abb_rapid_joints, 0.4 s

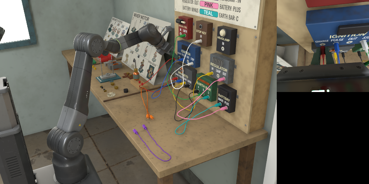R joints -28 36 54 -25 52 37, 749 218 1040, 70 0 -71, 0 -100 0, 13. Torso joints 261. Base. Camera -46 -1096 1541, 36 83 -42, 91 -42 -6
MoveAbsJ [-28.2,35.7,53.9,-25.2,52.0,36.9], vmax, fine, tool0;
g_MoveTo 13.4;
Set_torso [261.1];
Set_base [0.0,0.0,0.0];

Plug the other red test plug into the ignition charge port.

MoveAbsJ [-27.7,37.2,52.0,-25.0,51.8,36.3], vmax, fine, tool0;
g_MoveTo 0.3;
